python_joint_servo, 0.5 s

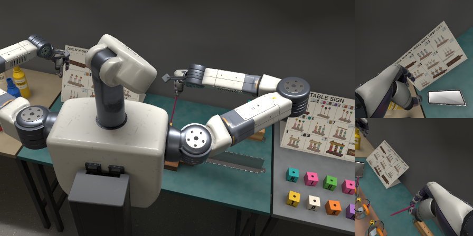R joints 112 60 -113 133 55 -55 72, 487 -154 382, 11 10 -99, 95 28 13, 0, tips 15 36 124, 17 53 125, 6 44 65, -10 41 58, -21 42 52. L joints 89 65 -96 93 75 -48 25, 622 362 313, 0 0 -100, -99 17 0, 27, tips 15 -18 124, 15 -76 126, 7 -44 74, -10 -40 66, -21 -39 59. Torso joints 871. Base. Camera -561 -174 1281, 71 1 -71, 8 -99 7
right.servo_j([1.959, 1.042, -1.977, 2.320, 0.952, -0.956, 1.254])
right.gripper.move(0.000)
right.move_thumb(0.015, 0.036, 0.124)
right.move_index(0.017, 0.053, 0.125)
right.move_middle(0.006, 0.044, 0.065)
right.move_ring(-0.010, 0.041, 0.058)
right.move_little(-0.021, 0.042, 0.052)
left.servo_j([1.557, 1.136, -1.678, 1.621, 1.307, -0.845, 0.430])
left.gripper.move(0.027)
left.move_thumb(0.015, -0.018, 0.124)
left.move_index(0.015, -0.076, 0.126)
left.move_middle(0.007, -0.044, 0.074)
left.move_ring(-0.010, -0.040, 0.066)
left.move_little(-0.021, -0.039, 0.059)
torso.move(0.871)
base.move(0.000, 0.000, 0.000)

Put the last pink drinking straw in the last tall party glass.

right.servo_j([1.976, 1.070, -1.988, 2.459, 0.900, -1.024, 1.354])
right.move_thumb(0.016, 0.043, 0.122)
right.move_index(0.018, 0.046, 0.123)
right.move_middle(0.006, 0.044, 0.066)
right.move_ring(-0.010, 0.042, 0.058)
right.move_little(-0.021, 0.041, 0.053)
left.servo_j([1.558, 1.135, -1.678, 1.621, 1.307, -0.846, 0.430])
left.move_thumb(0.015, -0.017, 0.124)
left.move_middle(0.007, -0.044, 0.073)
